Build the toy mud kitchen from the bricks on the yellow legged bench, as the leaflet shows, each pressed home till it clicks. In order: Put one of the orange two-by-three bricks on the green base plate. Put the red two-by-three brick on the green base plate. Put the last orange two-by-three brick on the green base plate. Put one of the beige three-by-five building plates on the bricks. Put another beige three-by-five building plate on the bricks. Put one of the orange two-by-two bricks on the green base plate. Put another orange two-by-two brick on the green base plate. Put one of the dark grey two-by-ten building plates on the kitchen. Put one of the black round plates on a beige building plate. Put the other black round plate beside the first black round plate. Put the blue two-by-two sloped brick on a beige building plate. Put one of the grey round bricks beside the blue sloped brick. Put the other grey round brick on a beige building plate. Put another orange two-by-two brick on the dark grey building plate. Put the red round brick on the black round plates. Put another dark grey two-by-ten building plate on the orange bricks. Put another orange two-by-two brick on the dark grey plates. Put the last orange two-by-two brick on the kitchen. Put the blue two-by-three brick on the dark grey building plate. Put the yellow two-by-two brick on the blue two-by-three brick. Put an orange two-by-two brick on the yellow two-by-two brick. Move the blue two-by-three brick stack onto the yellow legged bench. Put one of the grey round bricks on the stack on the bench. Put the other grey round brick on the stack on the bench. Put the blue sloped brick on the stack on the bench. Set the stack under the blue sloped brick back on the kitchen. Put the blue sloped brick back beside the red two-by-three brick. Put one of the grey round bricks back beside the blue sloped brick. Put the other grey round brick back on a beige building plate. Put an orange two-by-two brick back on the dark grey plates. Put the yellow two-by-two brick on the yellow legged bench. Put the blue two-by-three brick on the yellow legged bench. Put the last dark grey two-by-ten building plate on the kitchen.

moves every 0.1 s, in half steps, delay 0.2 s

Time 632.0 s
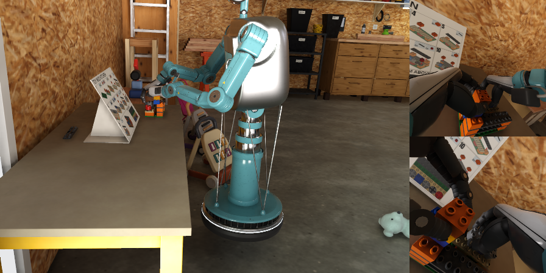C518 R428611731496600498400496497024t516528624i522567625m504568624e506575783 L440595714495542591600500505026t516472624i522432625m505431625e520579623

R500506500
hold
R500504500500502500500
hold
hold
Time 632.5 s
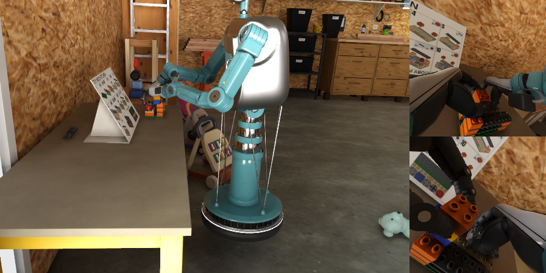C518 R428613731496600498400496497024t516528624i522567625m504568624e506575783 L440595714495542591600500505026t516472624i522432625m505431625e520579623

R500510500t503521493i498485495
R500516500t503526491i498482494m500493498
R500522500t504527490i498481493
R500526502m500493498 L500508500
Rt503528490i500483495
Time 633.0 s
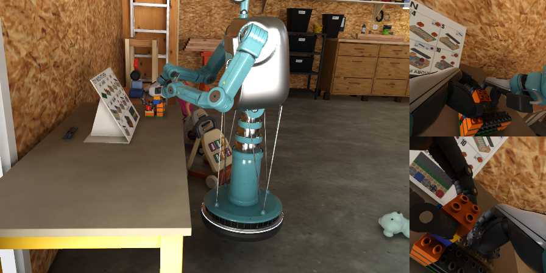C518 R428613731496600498400496498024t515528624i521566625m504568624e507576783 L440595714495542591600500505026t516472624i522432625m505431625e520579623

hold
hold
R500528502
R500532502
hold
R500534504
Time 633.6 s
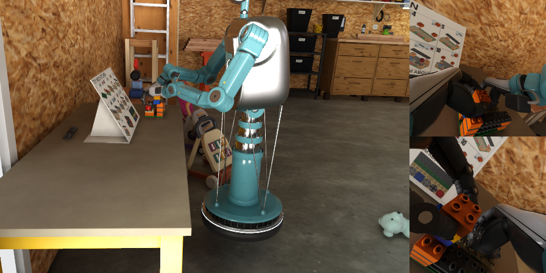C518 R428614730496600498400496498023t514529624i522566625m504568624e507576783 L440595714495542591600501505026t515472624i522432625m505431625e520579623

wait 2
R500518504t502514496i499492498m500496499
R500504504t500499500i500499500m500499500
R500502502i500501500m500501500
R500502502t500499500i500501500m500502500
Rt500499500i500502500m500502500
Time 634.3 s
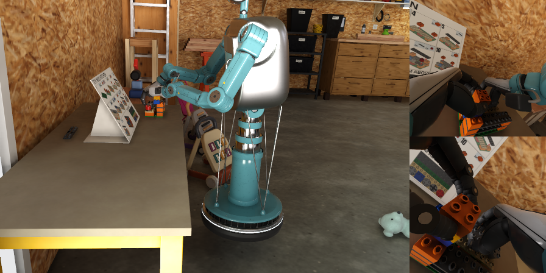C518 R428613731497600498400497498026t515527624i522567625m504569624e506576783 L440595715495541591600500505026t515473624i522432625m505431625e520579623

Rt500498500i500502500m500503500
Rt500492500i499506499m500506500 Lt500477493
R500500500t500491501i499506500m500504501
R500490500502500498500t500491501i499504500m500501501
R498478500502500496500t500502501i499498501m500498501
R494470500502500496500t500511500i499491500m500492500
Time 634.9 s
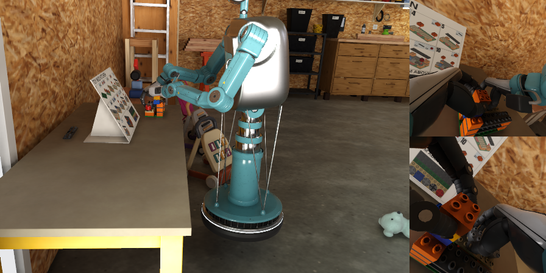C518 R428614731497600498400496498038t515521624i522573625m504575625e507576783 L440595714495542591600500505026t516472624i522432625m505431625e520579623

R494474502502500496500t500514500i500488500m500488500
R496484502t500512500m500488500
Rt501509498i500494499m501497499
R500502500t500501500i500498500m500498500
Rt500503499i500497500m500498500
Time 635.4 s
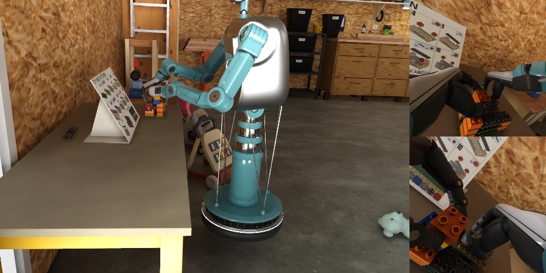C518 R427608731500600500400500498018t515530625i521563626m504564626e504574782 L440595714495542591600500505026t516472624i522432625m505431625e520579623

Rt501512496i500492497m500494498
R498504500t500501500i500499500m500499500
R498506500t500497501m500500501
R500510500m500501501
R500512500
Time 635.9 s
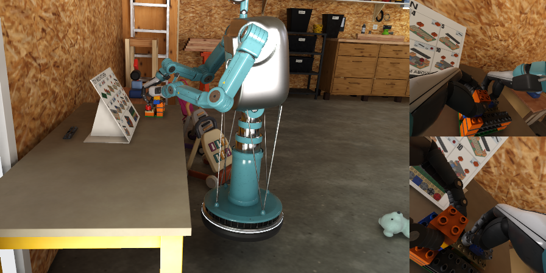C518 R427608731500600500400500498002t516541622i521556624m504559624e504574782 L440595714495542591600500505026t516472624i522432625m505431625e520579623

R500516500
R502522500
R504526500
R506530498m500502502
R506532498m500503503
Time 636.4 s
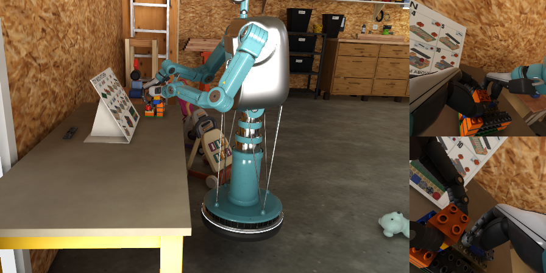C518 R426609731498600500400498498010t515534624i521560625m504558623e504574782 L440595714495542591600500505026t516472624i522432625m505431625e520579623

R506534500m500504504
Rm500505505
Rm500506505
Rt500502500m500507506
R508530500t500501500i500502500m500510506
R508518500m500512506
R508502500t500500499m500513506
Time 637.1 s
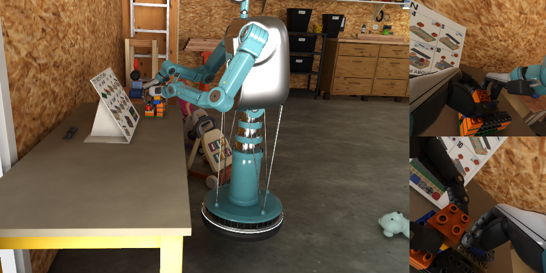C518 R426610731497600500400497498011t515532625i521560625m504556623e504575782 L440595714495542591600501505026t516472624i522432625m505431625e520579623

R506484500t500499500m500513506
R502466498500496496500t500497500i500502500m500513505
R500448498500478498500t500492500i500508500m500507499
R502440496500458500500t500487500i500513500m500507497
R508442490498442500500t500486500i500513500m500506497
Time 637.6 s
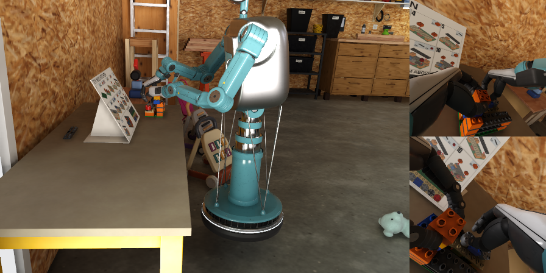C518 R427604731500600500400500495020t515531624i521563625m504571629e503574782 L440595714495542591600500505026t516472624i522432625m505431625e520579623

R513446483498432500500
R517450479500426500500m500502499
R519452477500426498500
R521456473500426498500
R523458471498426498500
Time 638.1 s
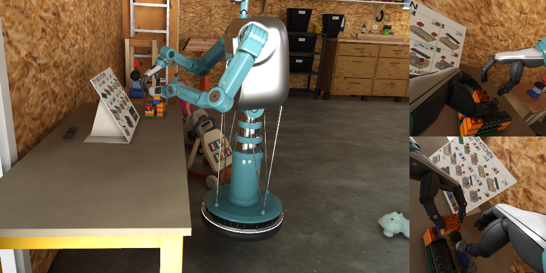C518 R431590727499600500419500442045t515517624i521577625m504577625e498566791 L440595714495542591600500505026t516472624i522432625m505431625e520579623

R525460469498426498500
R527466469500426500500
R529480467500428500500
R525496471500436498500
R515510481500456498500
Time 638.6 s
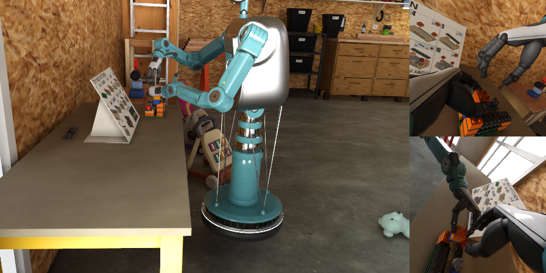C518 R437580720499600500473500404046t515516624i521577625m504577625e489557791 L440595714495542591600500505026t516472624i522432625m505431625e520579623

R506518492500474500500
R500516498500488500500
R498510500500494500500
hold
R500502500
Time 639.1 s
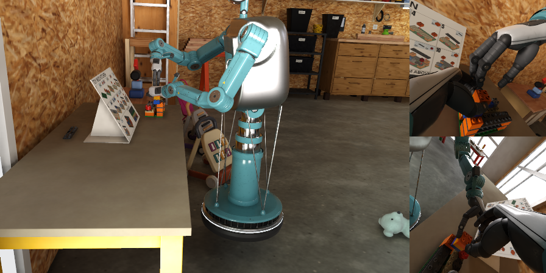C518 R440582716500600500503500400046t515516624i521577625m504577625e485556786 L440595714495542591600500505026t516472624i522432625m505431625e520579623

R500502500
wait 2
Lt501478493
Lt501474490i498520493m500509497
L500504500t502470489i498522492m500510497
L500500500t501477492i498517494m500508497
Lt500492498i500506498m500503499
L500500500t500501500i501499500m500499500
Lt500501500i501499500m500498500
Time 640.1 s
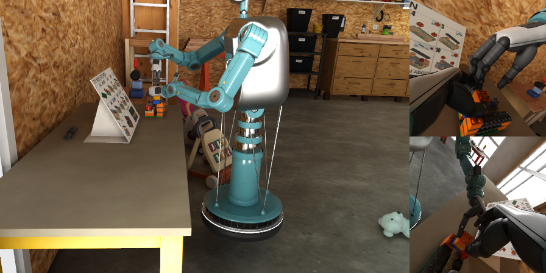C518 R440583716500600500503500400046t515516624i521577625m504577625e485556786 L440595714496542591600500505026t516472624i521432625m505431625e520579623

Lt500502500i500498500m500498500
Lt500502500i500498500m500498500
Lt500507500i500494500m500495500
Lt500508500i500493500m500494500
Li499495500m500496500
hold
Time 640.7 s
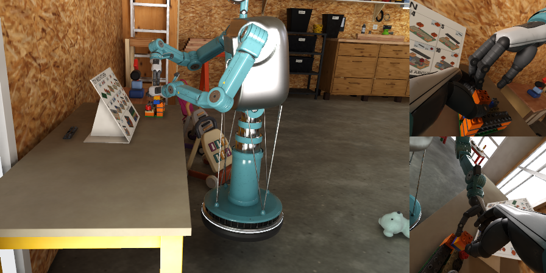C518 R440583716500600500503500400046t515516624i521577625m504577625e485556786 L440595714495542591600500505037t516478624i522426625m505426625e520579623

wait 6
L500502500
L500510500
L498518500
L498518500
L500512500500502500500
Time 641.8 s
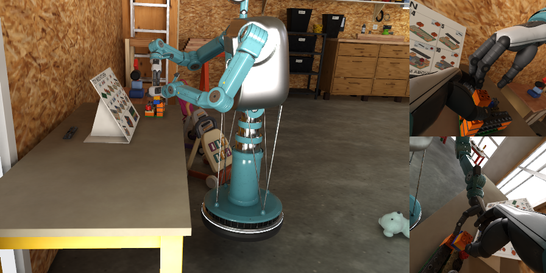C518 R440583716500600500503500400046t515516624i521577625m504577625e485556786 L440595714495542591600500505045t516483624i521423625m505423625e520579623

L500510500
L498508500
hold
L500502500
L500502500
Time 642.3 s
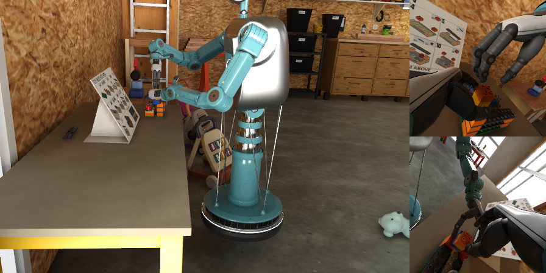C518 R440583716500600500503500400046t515516624i521577625m504577625e485556786 L440599714496542591600500504045t516483624i521423625m505423625e520579623

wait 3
Lt500499500
L502500498t500494500i500503500m500501500
Lt500498500i500501500m499502500
Lt500496500i500502500m500501500
Lt500490498i500506499m500504499
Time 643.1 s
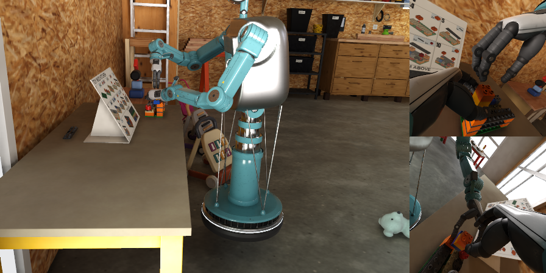C518 R440583716500600500503500400046t515516624i521577625m504577625e485556786 L440599715496542591600500504043t516482624i521423625m505423625e520579623

Lt500499500i500501500m500500501
Lt500494499i500504500m500503500
Lt499504501i500498501m500499501
Lt500496500i500503500m500502500
Lt501487498i500509499m500505499
Lt502479495i500514497m500508498
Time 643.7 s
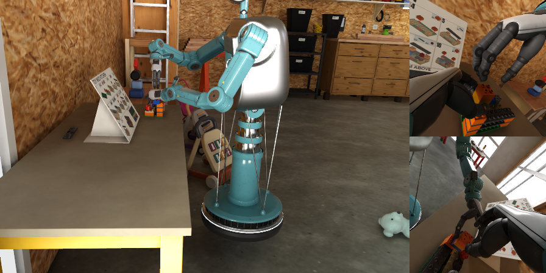C518 R440583716500600500503500400046t515516624i521577625m504577625e485556786 L440599714496542591600500504032t516475624i521428625m504427625e520579623

Lt501486496i500510497m500505498
Lt501483495i499512497m500505499
Lt502480493i499514496m500506498
Li499515496
Lt502478492i499517495m500509497
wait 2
R500512500 L500502500
R500526498 L500504500
R500532498 L500506500
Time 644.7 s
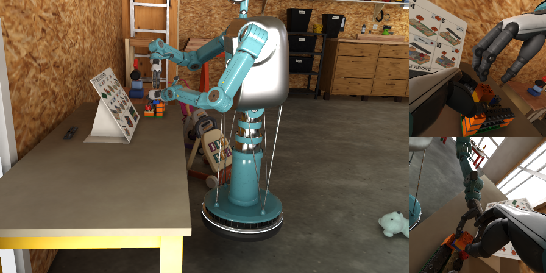C518 R440583716500600500503500400046t515516624i521577625m504577625e485556786 L440599714496542591600500504026t515471623i520430625m504430625e520579623

R500532500500500502500 L500508500
R500528500
R498522500 L500508500
R498514500
R500510500
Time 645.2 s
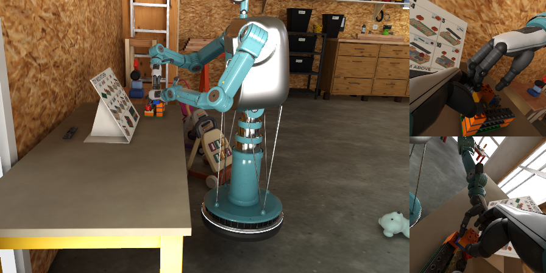C518 R440590716499600500503500400046t515516624i521577625m504577625e487558786 L440599714496542591600501504026t516471623i521430625m504430625e520579623

R500506500
R498504500
R498502500
hold
hold
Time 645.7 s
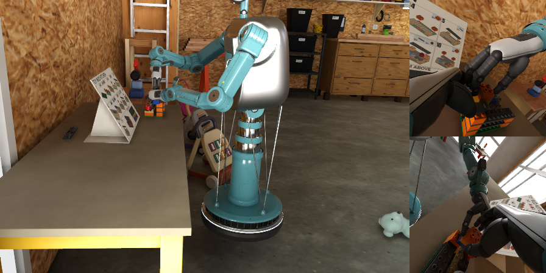C518 R440592716499600500503500400046t515516624i521577625m504577625e488559785 L440599714496542591600501504026t516471623i521431625m504430625e519579623

Rt501503500i500499500m500499500
Rt501507500i500496500m500498500 Lt501477492m500507498
Rt500505500i500495500m500495500
Rt500507499i500495499m500497499
Rt499500500i500499500m500498500
Rt500504500i500497500m500499500
Rt501509498i500494499m500497499
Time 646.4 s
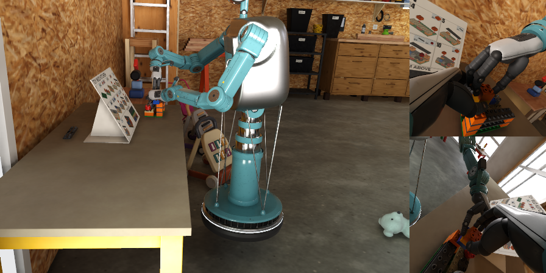C518 R440592716499600500503500400034t515523624i521572625m504573625e488559785 L440599714496542591600501504026t516471623i521430625m504430625e519579623

Rt502519495i499487497m500493498
Rt502519495i499488497
R500500500498500502500t501511498i500492499m500497500
Rt501517496i500489498m500496500
R500500498500500500500t502522493i500485496m500494499
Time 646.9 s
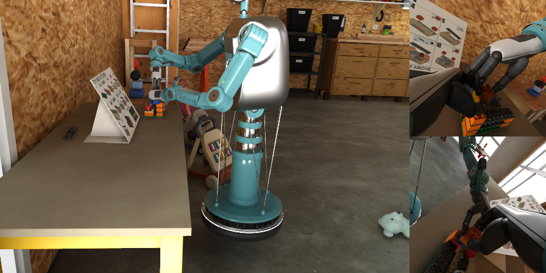C518 R440592716499600500503500400027t515527623i521568625m504569624e488559786 L440599714496542591600501504026t516471623i521430625m504430625e519579623

Rt502524492i499483495m500492498
hold
Rt502525492
Lt500478492
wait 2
L500510500
R500498500
L502512500
R500496500 L502514500
R500492500 L500516500
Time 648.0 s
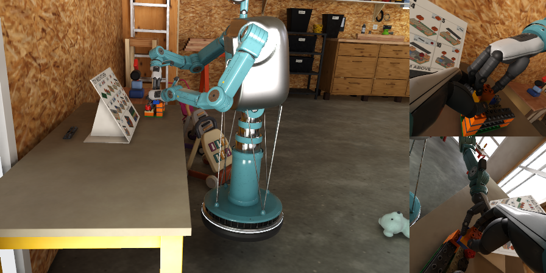C518 R440592716498600500503500400026t515527624i521567625m504568625e488559786 L440600714496541591600501504026t516471623i521431625m504430625e519579623

R498490500
R498488498 L502516500
R500486498 L502516500
R500484498
R500490500
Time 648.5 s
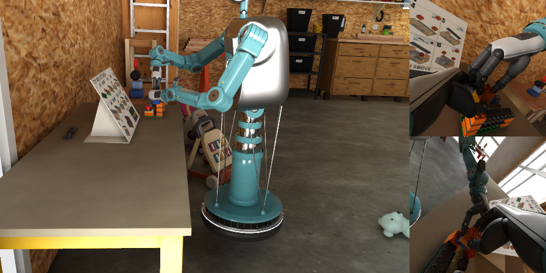C518 R440592716499600500503500400026t515527624i521568625m504568625e488559786 L440600714496541591600501504026t516471623i521431625m504430624e519579623

hold
Lt498477493i500516496
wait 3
R498500502
R498502502
hold
hold
R498500500
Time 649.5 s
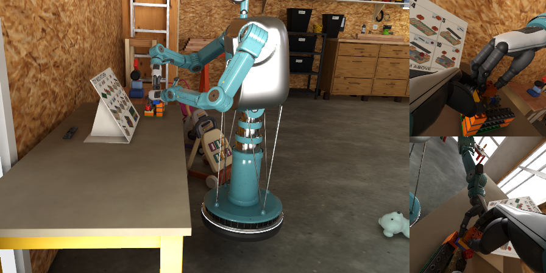C518 R440589716498600500503500400026t515527624i521568625m504569625e488558786 L440600714496541591600501504026t516471624i522431625m504430625e519579623

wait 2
R498496500t503523492i500484495
R498492500t503522493i500485496
R498490500
R498492502
hold
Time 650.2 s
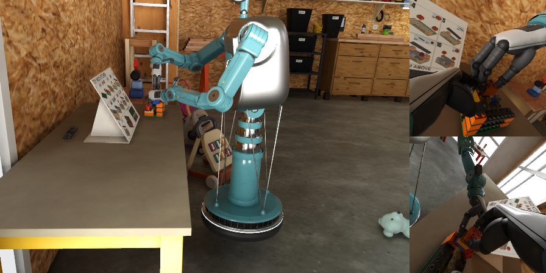C518 R440588716498600500503500400026t515527624i521568625m504569625e487558786 L440600714496541591600501504026t516471624i522431625m504430625e519579623

Rt502521494
hold
hold
R500482502 L502514500
R500466508 L502512500t497477491m501507498
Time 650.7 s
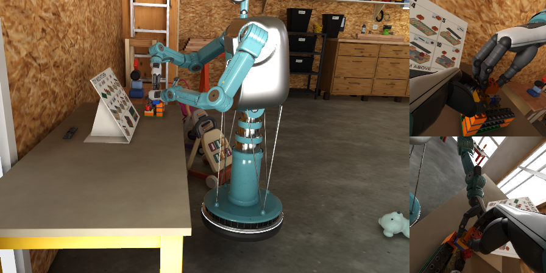C518 R440587716498600500503500400026t515527624i521568625m504568625e487558786 L440600714496541591600501504026t516471624i522431625m504430625e519579623

R501464534 L502510500
R505478566500500498500 L502506500
R507502586500500496500
R508526592500500496500
R507546588
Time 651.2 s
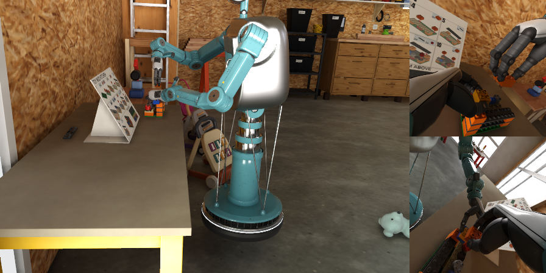C518 R441581726499600500503500400026t515527624i521568625m504568625e488555791 L440600714496542591600500504026t516471623i522430625m505430625e520579623

R507558582500500496500
R507568566
R504572548
R501560524
R500540508
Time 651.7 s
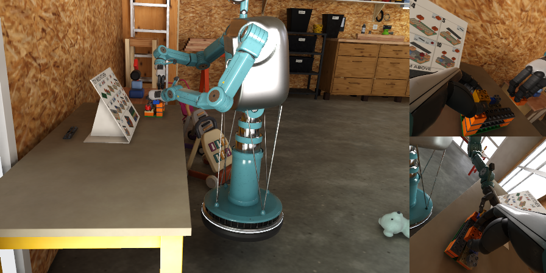C518 R443595746502600499503499400026t515527624i521568625m504568625e498556803 L440600714496542591600500504026t516471623i522430625m505430625e520579623

R500522500
R500512500
R500506500
R500504500
hold
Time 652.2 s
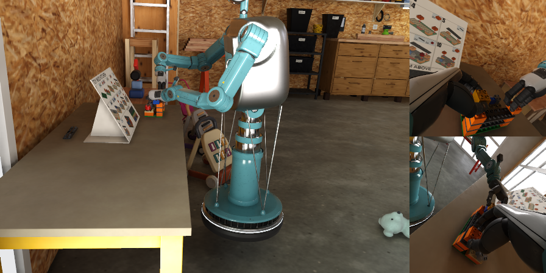C518 R443603748501600499503499400026t515527624i521568625m504568625e501559803 L440600714496542591600500504026t516471623i522430625m505430625e520579623

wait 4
R500498498
hold
Lt498478492i499517495m500507498
hold
hold
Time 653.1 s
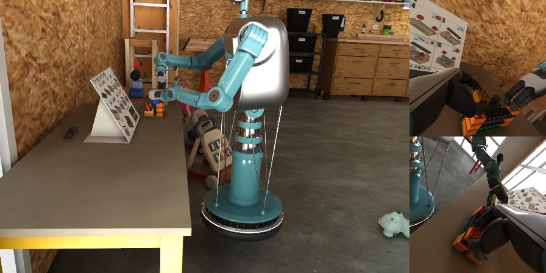C518 R443603748501600499503499400026t515527624i521568625m504568625e501559803 L440600714496542591600500504026t516471623i522430625m505430625e520579623

R498510502
R498516502
R498514502
R498506500
R500504500
R500504500
R500504500
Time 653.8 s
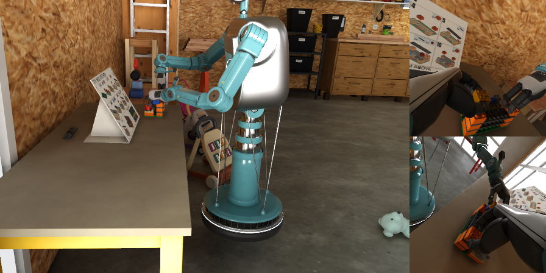C518 R443605748502600499503499400026t515527624i521568625m504568625e501559803 L440600714496542591600500504026t516471623i522430625m505430625e520579623

R500504500
R500504500
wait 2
R500510500t503527490i499483494m500491496
R500516500t503528490i499482494
R500522500 L500508500
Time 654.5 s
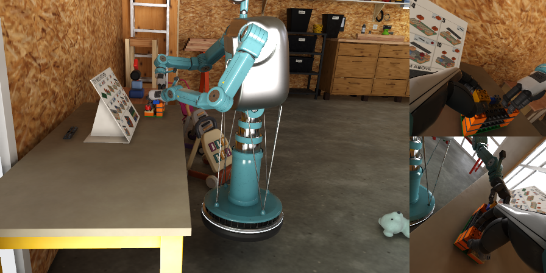C518 R443606748501600499503499400026t515527624i521567625m504568625e501560803 L440600714496542591600500504026t516471623i522430625m505430625e520579623

R500526500
hold
Ri499482494m501492498
hold
R500520502
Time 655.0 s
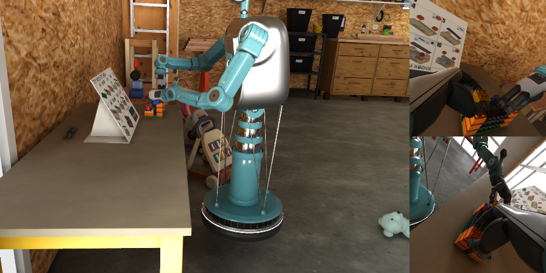C518 R443607748501600499503499400025t516527624i521567625m504568624e501560802 L440600714496542591600500504026t516471623i522430625m505430625e520579623

R500518502t502522493i499486496m500494498
R500510502t500508498i500495499m500498499
R500502502t500499500i500501500m500501500
R500500500t500499500i500501500m500501500
R500500500500500498500t500498500i500501500m500502500
Rt500498500i500502500m500502500 Lt499478492
Rt500495500i500504500m500505500
Ri500505500m500504501
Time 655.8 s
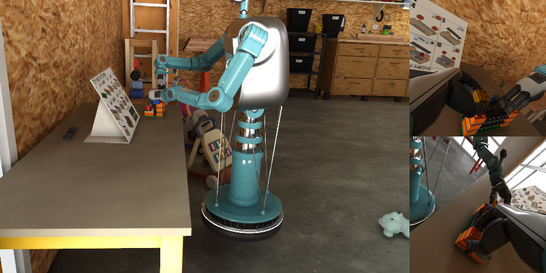C518 R443607748502600500503499400030t515524624i521569625m505570624e501560802 L440600714496542591600500504026t516471623i522430625m505430625e520579623

R500498500i500503500m500502501
R500482500
R498460500t500497500i500502500m500502500
R498432490t500497500i500503500m500503500
R497416474
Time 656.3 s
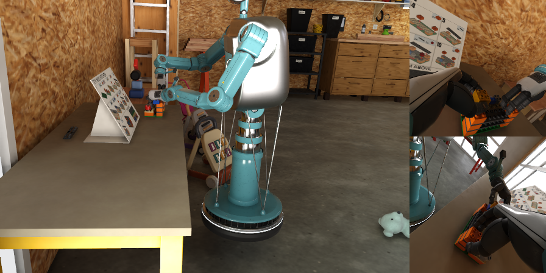C518 R443606748502600499503499400039t515520624i521574625m505574625e501559803 L440600714496542591600500504026t516471623i522430625m505430625e520579623

R494418450
R493432426500500502500
R491446410
R490458402
R490484404
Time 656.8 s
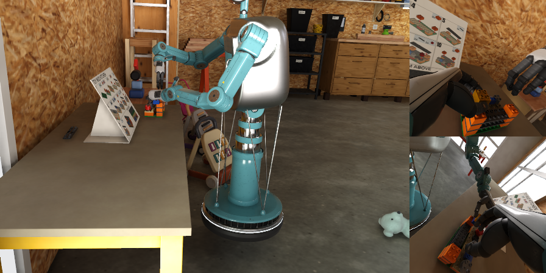C518 R442586738501600500503500400045t515517624i521577625m505577625e494555800 L440600714496542591600500504026t516471623i522430625m505430625e520579623

R493510414
R494526446
R497528478500500502500
R500522496
R500514500
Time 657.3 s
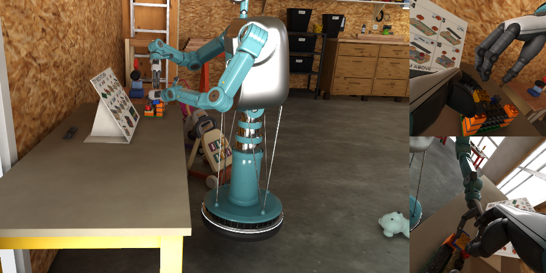C518 R440584716501600500503500400045t515517624i521577625m505577625e485556785 L440600714496542591600500504026t516471623i522430625m505430625e520579623

R498508500
R498506500
R500502500
hold
hold
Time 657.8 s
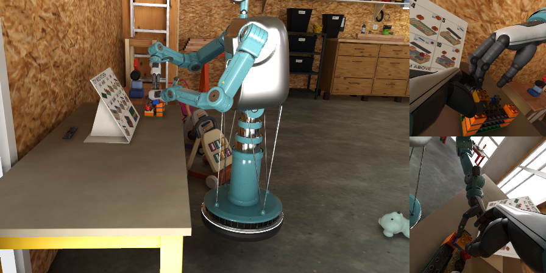C518 R439587716500600500503500400045t515517624i521577625m505577625e486558785 L440600714496542591600500504026t516471623i522430625m505430625e520579623

hold
L500504500t501472489i498522493m501509497
L500500500t500477492i498517495m500507498
L500500500t500492498i500506499m500503499
Lt500501500i501499500m500499500
Lt500501500i501498500m500498500
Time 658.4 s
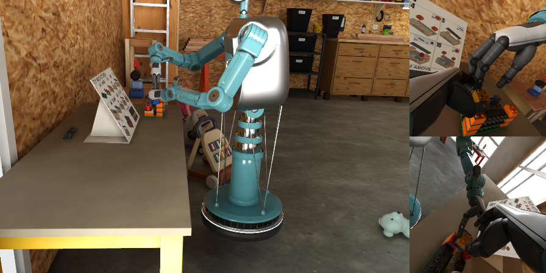C518 R440587716500600500503500400045t515517624i521577625m505577625e486558785 L440599714496542591600500504026t515471624i521431625m505430625e520579623

Lt500502500i500498500m500498500
Lt500502500i500498500m500498500
Lt500507500i500495500m500495500
Lt500509500i500494500m500495500
Li500496500m500497500
hold
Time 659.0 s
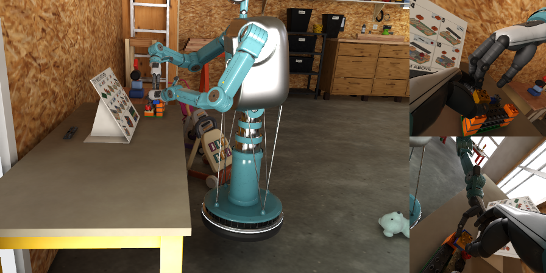C518 R440587716500600500503500400045t515517624i521577625m505577625e486558785 L440600714496542591600500504034t516475624i522426625m505426625e520579623

hold
Lt500501501
Li499500500
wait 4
L500502500496500500500e494496496
L500504500492500498500e492496498
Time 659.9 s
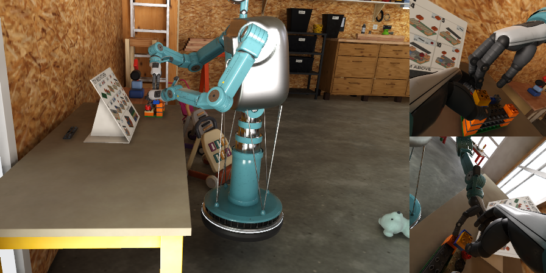C518 R440587716500600500503500400045t515517624i521577625m505577625e486558785 L440600714496542591600500504046t515483625i521422625m505423625e520579623

L498506502490502498500e494498504
L498506502490502500500
L500506502490500500500
L500508500490500498500
L500508502490500498500
